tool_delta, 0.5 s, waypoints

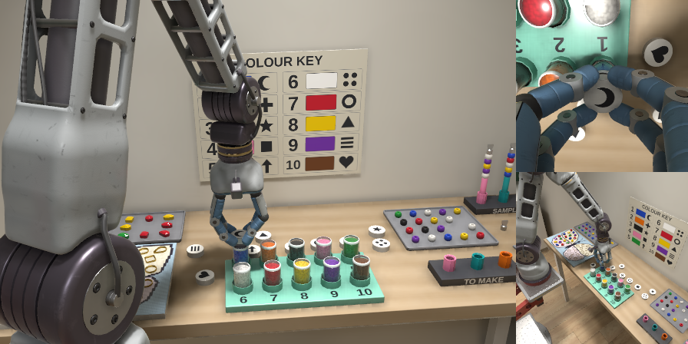R -45 452 776, 1 100 0, -100 1 -7, 6, tips 20 -9 145, 18 13 145, -18 14 145, -18 -13 145. Camera 537, -1 39 92, 100 3 0

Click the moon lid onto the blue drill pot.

R500500519500501500494t499512494i500481491m500480491r500519491
